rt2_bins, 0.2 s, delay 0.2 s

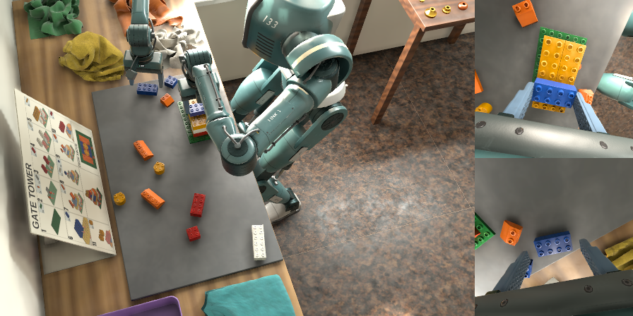R 435 -122 58, 1 0 -100, 90 -44 1, 82. L 323 57 103, 0 0 -100, -100 9 0, 63. Base. Camera 626 932 1373, -23 -45 -86, -92 38 5

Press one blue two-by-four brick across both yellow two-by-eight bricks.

0 128 128 128 128 128 128 65 128 128 121 128 128 128 132 128 128 128
